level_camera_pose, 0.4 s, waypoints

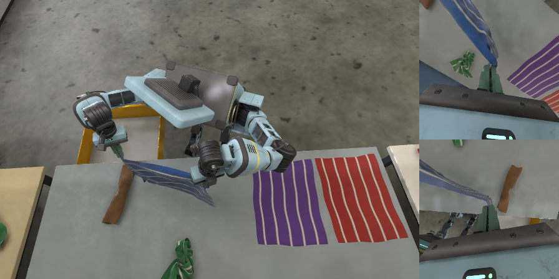R -402 836 363, 3 96 -29, -94 -7 -33, 2. L -58 840 240, -14 98 -13, 92 18 35, 2. Base. Camera 2000, -4 89 45, 100 5 0
R399709341503596471406493467002 L485710310486598487592518535002 B500500500

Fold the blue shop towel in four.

R401710344503596472419486443000 L487711313486598488578518560000
